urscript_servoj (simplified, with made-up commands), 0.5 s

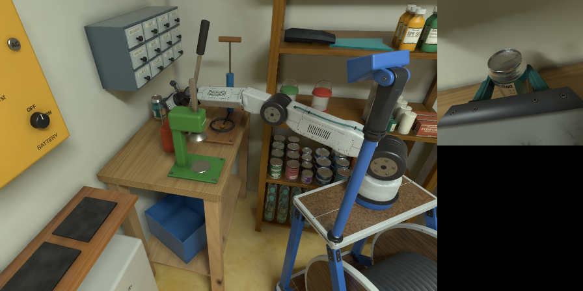R joints -37 72 27 54 17 120, 1048 649 1010, 59 74 -32, 79 -61 3, 64. Camera -244 787 1617, 77 -28 -58, -36 -93 -3
servoj([-0.6458, 1.2626, 0.4714, 0.9496, 0.2972, 2.0970])
rq_move(106)

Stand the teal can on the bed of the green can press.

servoj([-0.6084, 1.1097, 0.6843, 0.9492, 0.4357, 1.9906])
rq_move(109)
